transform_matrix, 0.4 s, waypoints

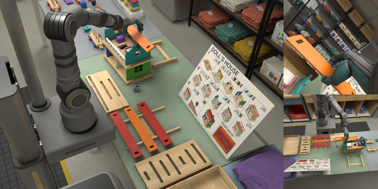R 429 251 296, 38 0 -93, 92 6 38, 37, tips 12 14 104, 20 63 105, 5 64 105. Base. Camera -86 -856 1103, 32 64 -70, 90 -44 0
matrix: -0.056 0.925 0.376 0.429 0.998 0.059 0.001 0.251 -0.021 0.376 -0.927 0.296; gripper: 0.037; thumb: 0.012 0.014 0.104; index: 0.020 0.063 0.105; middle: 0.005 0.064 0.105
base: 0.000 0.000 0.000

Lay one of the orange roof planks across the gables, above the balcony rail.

matrix: -0.085 0.827 0.556 0.372 0.996 0.073 0.044 0.365 -0.004 0.558 -0.830 0.265; gripper: 0.022; thumb: 0.014 0.026 0.102; index: 0.020 0.057 0.104; middle: 0.005 0.058 0.104
